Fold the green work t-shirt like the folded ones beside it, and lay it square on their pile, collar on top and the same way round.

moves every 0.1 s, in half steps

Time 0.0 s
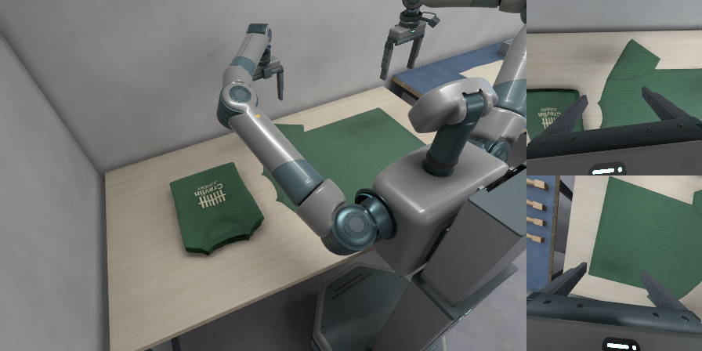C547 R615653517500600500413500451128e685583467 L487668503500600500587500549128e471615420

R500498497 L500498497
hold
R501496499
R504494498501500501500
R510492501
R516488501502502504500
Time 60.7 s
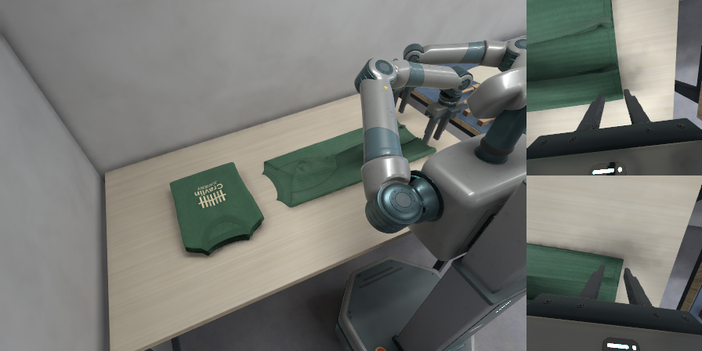C547 R633713535496600498593504536046e714639503 L653714485495600498593505537046e576626462

R504540496 L503540494499500504500e518540510
R503542494499498504500 L501540496e509552514
R501538496 L501538496e505550512
R500534497 L500532497
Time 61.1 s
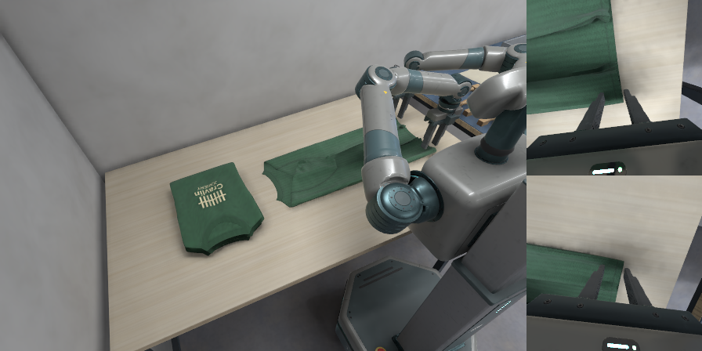C547 R634720534494600497593507537046e716643503 L653720484494600498593507537046e578632464

R500526497 L500526497
R500514497
hold
hold
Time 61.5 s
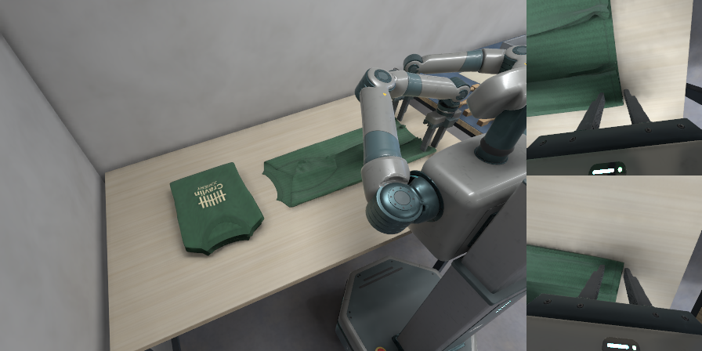C547 R634723534494600497593507537046e716645504 L653723484494600498593507537046e578635464

hold
R499500499 L500500497
R499504499 L500504497
R499512499 L497512497
R500516497 L497516497
R500518497 L497518497
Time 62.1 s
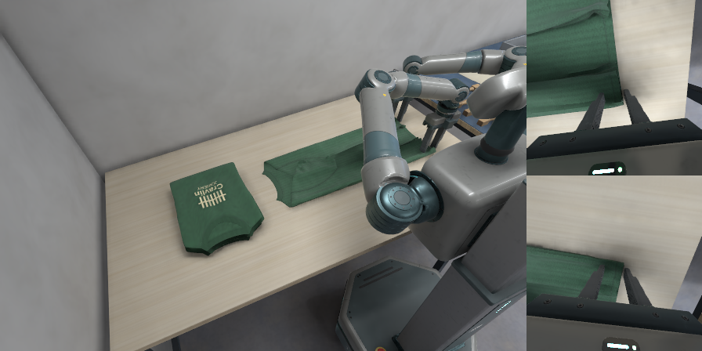C547 R634725534494600497593507537046e716646504 L653725484494600498593507537046e578636464

R500514497
R500510497 L500504497
R500508497 L500500497
R500506497 L499502499500500500500
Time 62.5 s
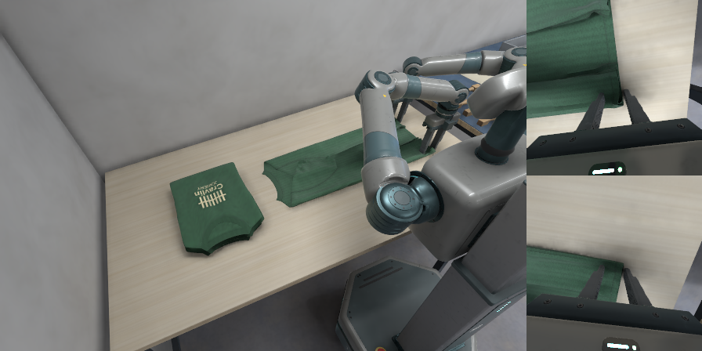C547 R634726534494600498593507537046e716646504 L653726484494600498593507537046e578636465

hold
L499504499
R500504497
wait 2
R498504496500502500497 L499504499500500500497
R496504496 L497504497
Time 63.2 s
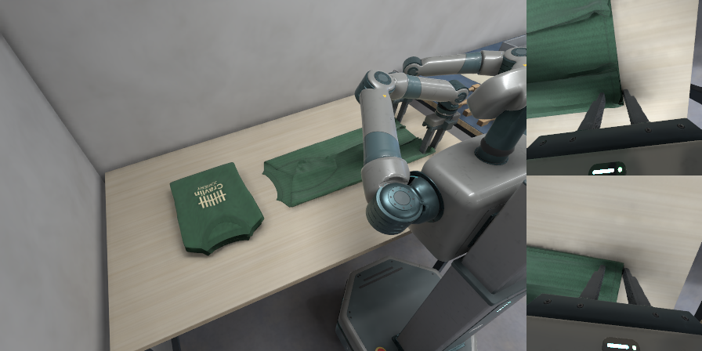C547 R634726534493600498593507537043e716647504 L653726484493600497593507537043e578637465

R496504496500500500497 L496502496500500500497
R494504495500500500500 L494504495
R494504495500500500497 L493502496500500500497
L493502496
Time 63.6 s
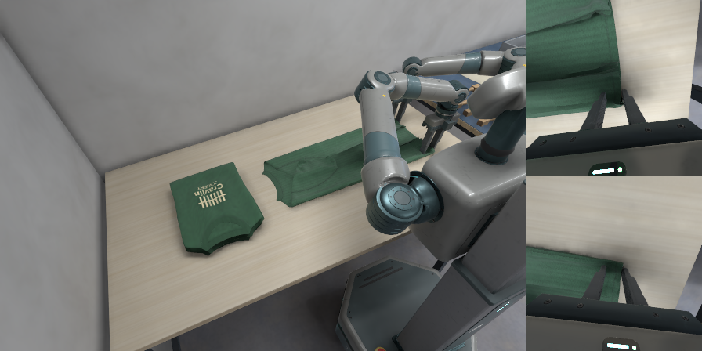C547 R633726534493600497593508536037e716647504 L653726484493600497593507537037e578636465

R494504495500500500497 L493504496500500500497
R493504493499500501500 L491504495499500501500
R494504495499500501497 L493502496499500501497
R493504493 L491502495
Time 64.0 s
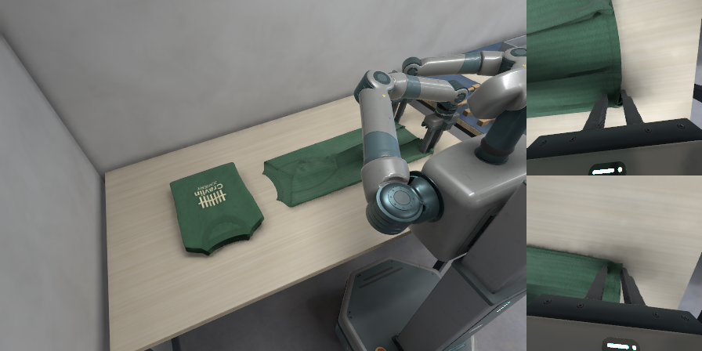C547 R632726533492600497593509536031e715647504 L652726483492600497593508537031e577636465

R494504495499500501497 L493502496500500503497
R491504495 L491504495
R493504496500500503497 L491504495499500504497
R493504496499500504500 L491502495
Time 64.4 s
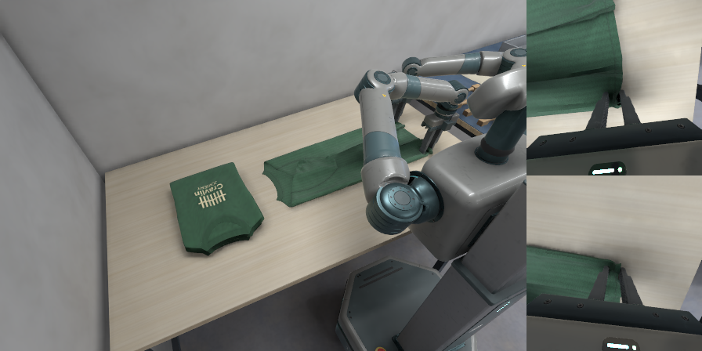C547 R631726533491599497593510536025e715647504 L651726483491599496593510537026e578636465

R494506495499500504497 L493502496497500503497
R494506495 L493504496499500504500
R494504495497500503497 L493504496499500504497
R491504495497500503500 L490502496499500504500
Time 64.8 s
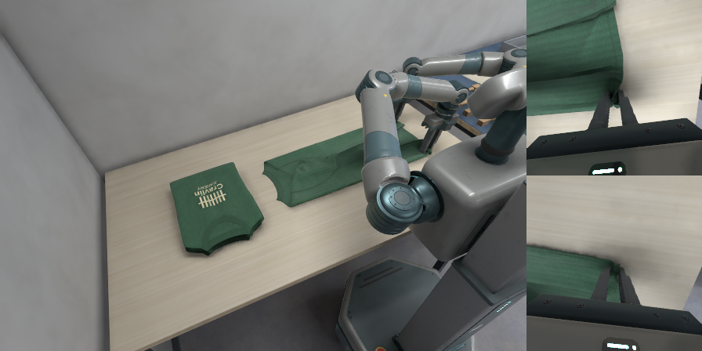C547 R630726533488599496592512536020e716648504 L650726483489599496592512536020e578636464

R493504496499500504497 L491502495499500504497
hold
R496504496499500501497 L494504497499500501497
hold
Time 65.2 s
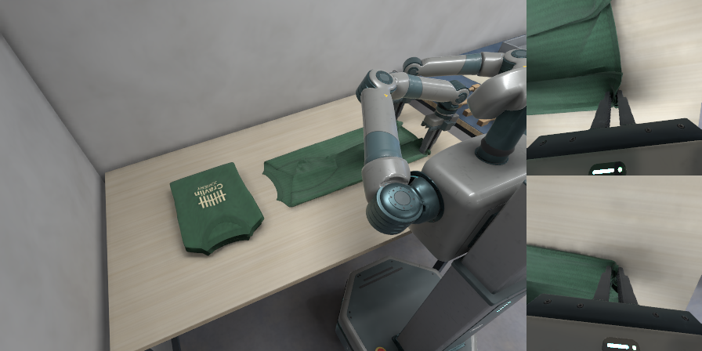C547 R630726533487599495592514536014e716648504 L649726482487599495592514536015e579636464

R498504496500500500497 L499504499500500500497
hold
R500504497500500500497 L499504499500500500497
hold
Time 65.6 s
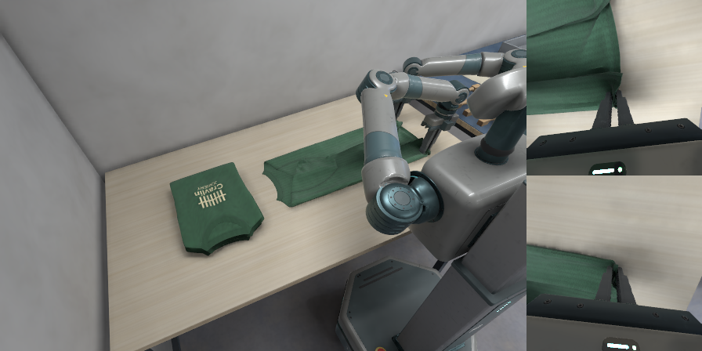C547 R629726532486599495592514536011e716648504 L649726482487599495592514536012e579636464

hold
hold
Le495526506
R500500497501500499495 L499500499501500499494
R497494497501500499495 L497492497501500499494
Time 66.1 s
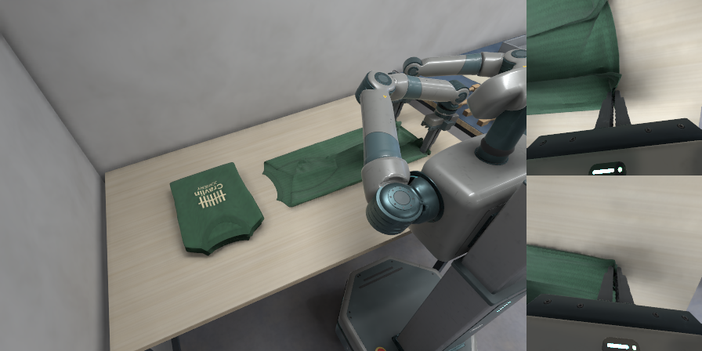C547 R629725532486599495592515536006e716648504 L649725482487599495592514536005e578638465

R496482496 L494482495
R491468495 L491468495501500499500
R485454492501500499500 L485454492
R482442490501500496490 L481444491501500496490
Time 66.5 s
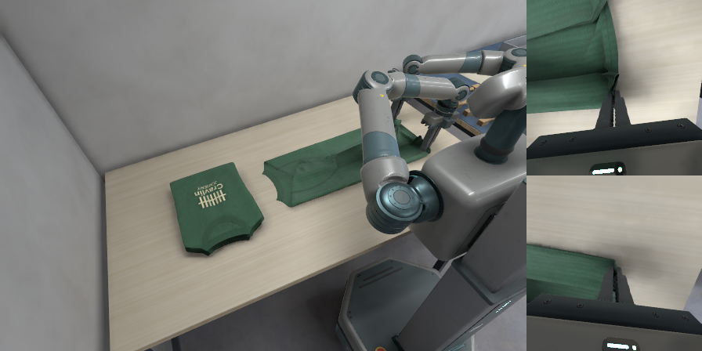C547 R629723532487599495592514536006e716646504 L648723482487599495592514536005e576636465

R477434487501500496500 L475434489501500496500
R472426486503500494500e469458505 L472426486501500496500
R465418485e465450503 L466418483501500496500
R462414482501500496500 L462414482
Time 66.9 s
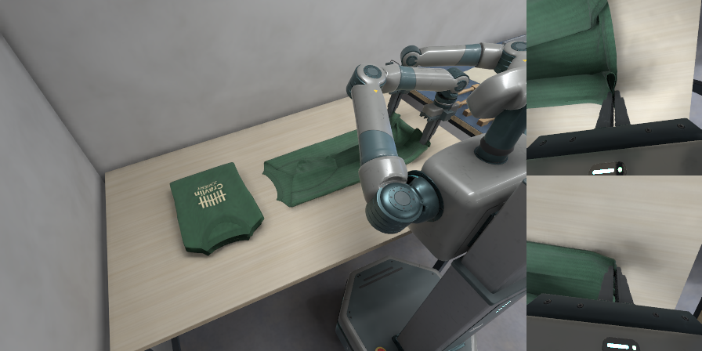C547 R624711530489599496593511536005e711640505 L644711481490599496593511536004e569629464

R458412481501500496500 L456412480501500496500e448446483
R454412480501500496500 L454414480
R452414479501498496500 L451414477501500496500
R448416477501500496500 L449416476
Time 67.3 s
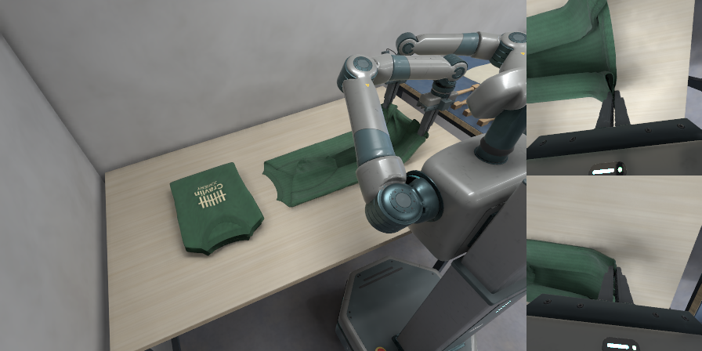C547 R618699528491600497593509536005e704632505 L638698478492600497593509536004e560620460

R445418475501500496500 L445418475501500496500
R442420475503500494500e433448497 L442422475
R439424472 L438424474501500496500
R435426471 L435428471
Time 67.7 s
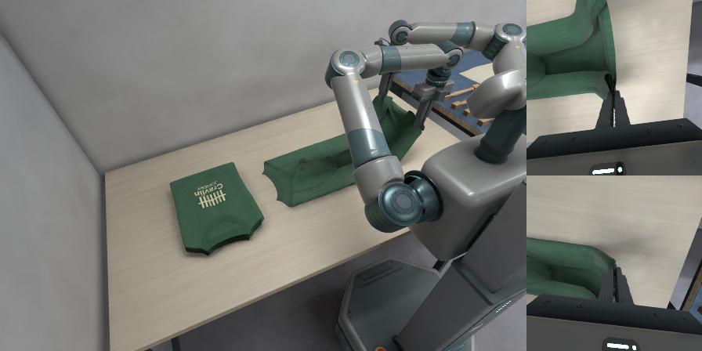C547 R608684524494600498593506536005e694624505 L628684474494600498593506536004e549613456

R433432470503500497500 L433432470501500496500
R432436471504500496500 L432438468
R433444470 L433446470501500496500
R436454472501500496500e424468489 L436452472
